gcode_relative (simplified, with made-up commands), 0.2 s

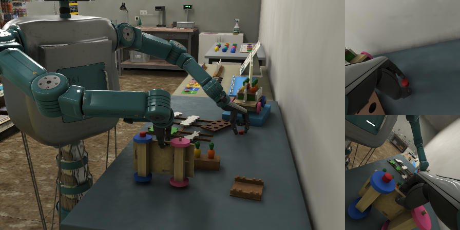R 477 38 975, -13 16 -98, -48 85 20, 5, tips 18 40 122, 24 61 125, 6 59 124. L 457 549 865, 28 -14 -95, -45 -89 0, 18, tips 15 -24 124, 16 -70 125, 6 -44 74. Base. Camera 1151 -682 1403, -63 71 -32, 75 66 0

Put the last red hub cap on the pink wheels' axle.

T1 G91 G1 X0.0 Y0.0 Z0.0 A0.0 B0.0 C0.0 S0.0
T1 M100 (thumb) -1.4 0.0 -0.7
T2 G91 G1 X0.0 Y0.0 Z0.0 A0.0 B0.0 C0.0 S16.1
T2 M100 (thumb) 0.0 -2.5 0.0
T2 M100 (index) 0.0 1.6 0.0
